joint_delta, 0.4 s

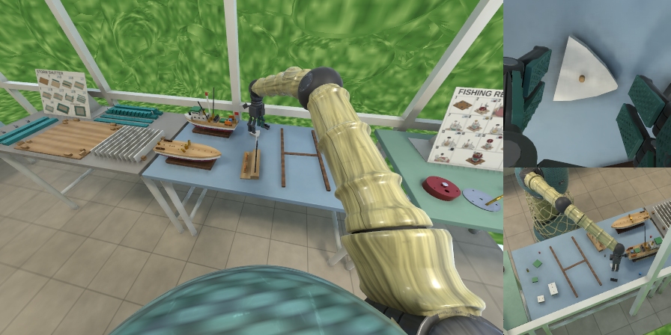R joints 108 8 26 45 -30 -69 -27, 1022 -191 853, 0 0 -100, 65 -76 0, 73. Torso joints 558. Base. Camera 131 -14 1409, 70 -12 -71, -16 -99 0

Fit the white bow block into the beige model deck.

R482499494502501521504500
